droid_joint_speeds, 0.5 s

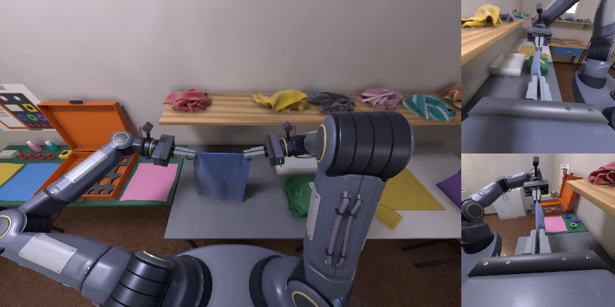R joints -39 35 -60 107 77 98 -136, 426 -59 350, -1 97 -25, 100 1 -1, 5. L joints 71 61 93 103 -9 62 -73, 424 142 351, 0 -97 -25, -100 0 0, 4. Torso joints 519. Base. Head 0 48. Camera 52 1 771, 67 0 -74, 0 -100 0

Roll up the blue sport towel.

[0.00, -0.01, 0.00, 0.00, -0.01, 0.00, 0.00, 0.94, 0.00, 0.00, 0.00, 0.00, 0.00, 0.00, 0.00, 0.99, 0.000, 0.000, 0.000, 0.000, 0.00, 0.00]
